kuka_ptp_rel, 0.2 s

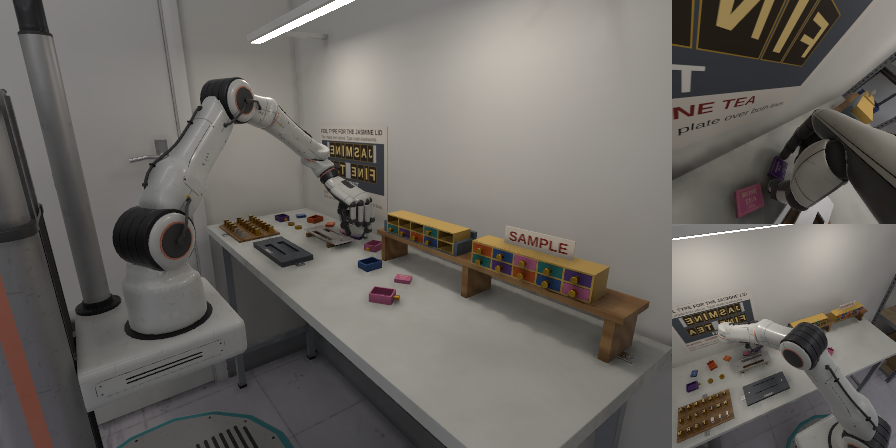R joints -28 37 82 -64 82 88, 690 178 22, 1 -1 -100, 42 -91 1, 23, tips 21 35 177, 21 97 178, 9 62 105, -14 57 94, -30 55 85. Torso joints 339. Base. Camera -42 -792 405, 54 80 -28, 82 -57 -4

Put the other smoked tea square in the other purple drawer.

GRIP(16.8)
SET_thumb({thumb_x 0.9, thumb_y 0.6, thumb_z 0.2})
SET_index({index_x 0.2, index_y -4.0, index_z 0.1})
